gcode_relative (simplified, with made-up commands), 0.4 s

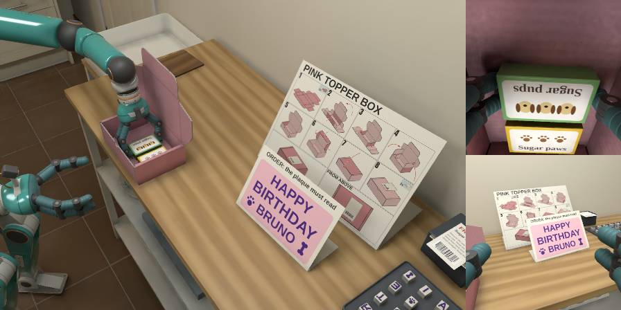R 572 -242 245, 91 41 0, 41 -91 -2, 100, tips 0 -59 146, 12 58 147, -12 58 147. L 570 112 23, 14 -15 -98, 75 66 1, 79, tips 0 52 146, 12 -45 147, -12 -45 147. Base. Camera 941 -819 912, -8 72 -69, 99 11 0

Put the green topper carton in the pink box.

T1 G91 G1 X0.0 Y0.0 Z0.0 A0.0 B0.0 C0.0 S100.7
T2 G91 G1 X-0.2 Y0.1 Z3.2 A0.0 B0.0 C0.0 S96.0
T2 M100 (thumb) 0.0 18.7 -0.1
T2 M100 (index) 0.0 -17.1 0.8
T2 M100 (middle) 0.0 -18.2 0.8
